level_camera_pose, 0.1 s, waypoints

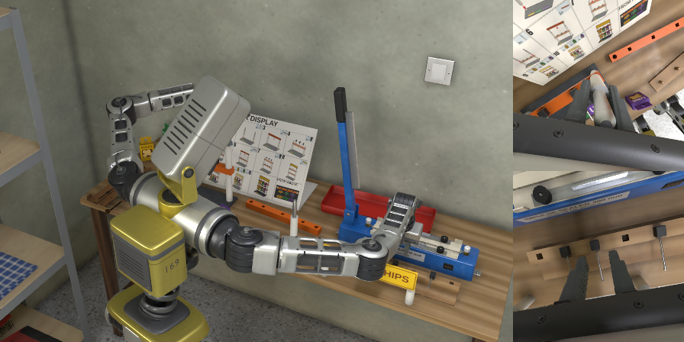R 435 1177 1387, 12 97 23, 90 0 -45, 29. L -99 1028 1789, 26 96 9, 30 1 -95, 23. Base. Camera 1294, 0 54 84, 100 0 0
R609794597512597523590500455029 L475757697526596509530501405023 B500500500

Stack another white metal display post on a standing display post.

R609794597512597523589500455029 L475757697524597507529500404000 B500500499
